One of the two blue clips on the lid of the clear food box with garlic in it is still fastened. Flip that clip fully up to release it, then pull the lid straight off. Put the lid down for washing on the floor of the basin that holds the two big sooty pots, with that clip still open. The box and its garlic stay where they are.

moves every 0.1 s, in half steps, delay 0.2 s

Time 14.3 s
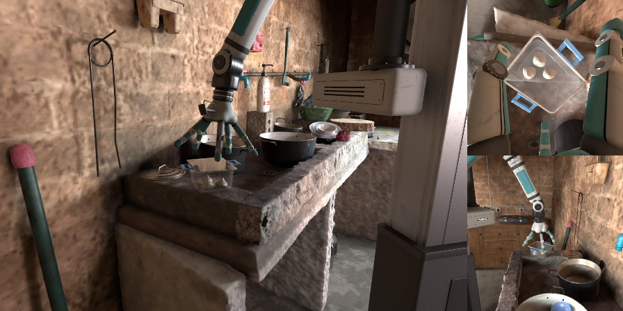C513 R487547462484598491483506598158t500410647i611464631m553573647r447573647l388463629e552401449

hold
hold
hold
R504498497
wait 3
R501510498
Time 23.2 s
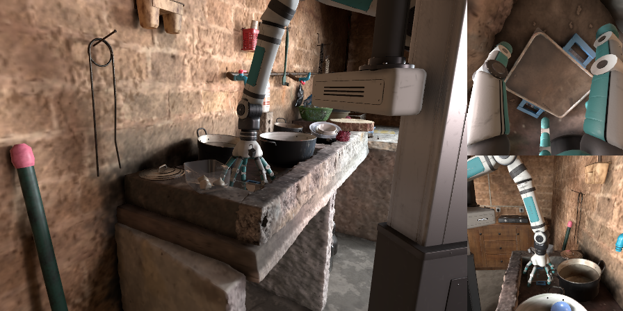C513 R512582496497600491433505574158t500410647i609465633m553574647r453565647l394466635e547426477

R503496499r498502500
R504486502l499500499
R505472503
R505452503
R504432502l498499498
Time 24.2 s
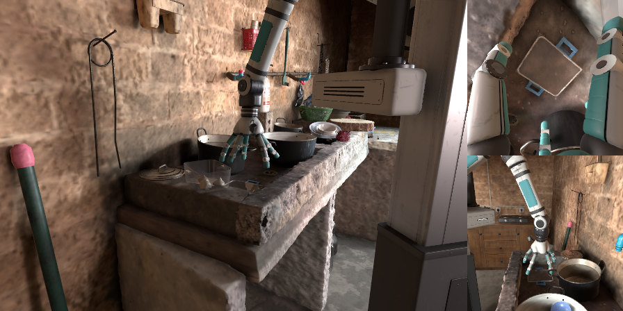C513 R513560497497600491433504574158t500410646i612463630m553573647r447573647l387463629e554411471

R503442499
R503468499
R503488499
hold
hold
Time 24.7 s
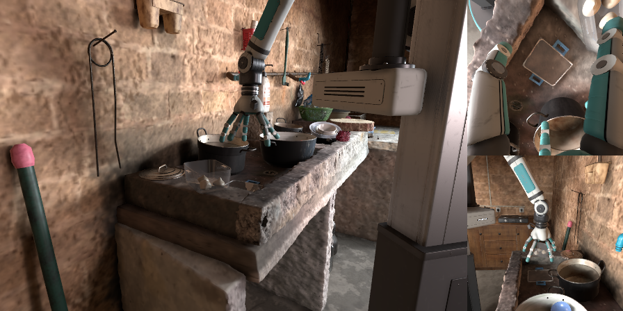C513 R513545497497600491433504574158t500410646i612463630m553573647r447573647l389464631e563400465

hold
hold
hold
hold
hold
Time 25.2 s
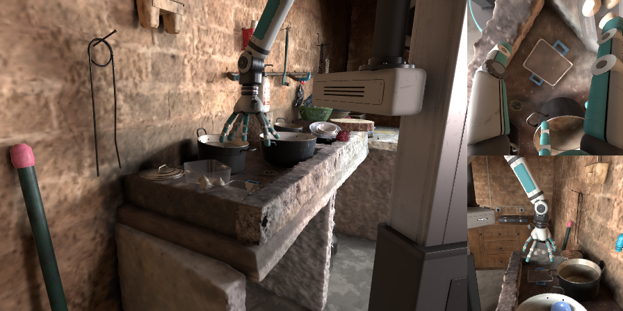C513 R513545497497600491433505574158t500410646i612463630m553573647r447573647l389464631e563400465

hold
hold
hold
hold
hold
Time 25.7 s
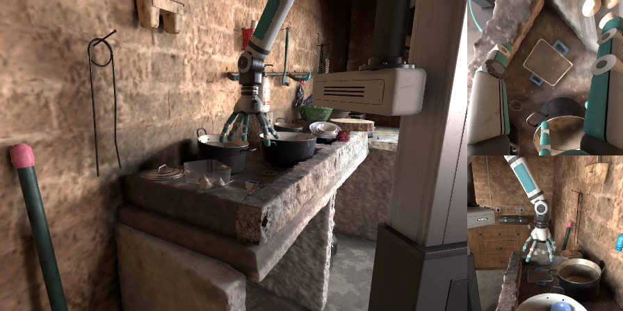C513 R513545497497600491433505574158t500410646i612463630m553573647r447573647l389464631e563400465

done
